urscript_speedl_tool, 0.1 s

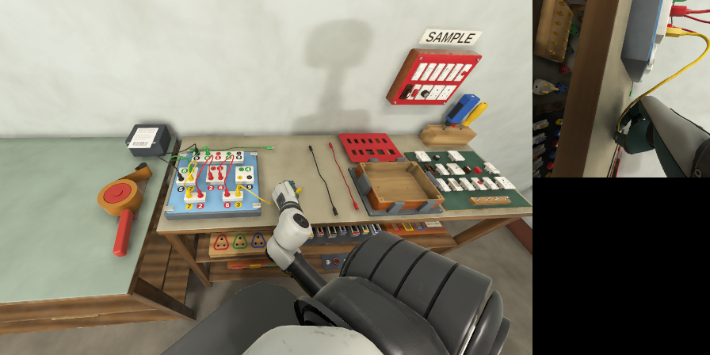R 124 567 404, 59 54 61, -70 -4 71, 0, tips 15 39 124, 16 56 125, 6 44 68, -10 42 60, -22 40 55. Base. Head -38 46. Camera 578, 4 77 64, 100 -5 0

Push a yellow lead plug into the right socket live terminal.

speedl(in_tool([-0.058, 0.006, -0.039, 0.01, 0.37, 0.03]), a=5)
rq_move(255)
set_thumb([0.000, 0.000, 0.000])
set_index([0.000, 0.000, 0.000])
set_middle([0.000, 0.000, 0.000])
set_ring([0.000, 0.000, 0.000])
set_little([0.000, 0.000, 0.000])
set_base([0.000, 0.000, 0.00])
set_head([0.00, 0.00])
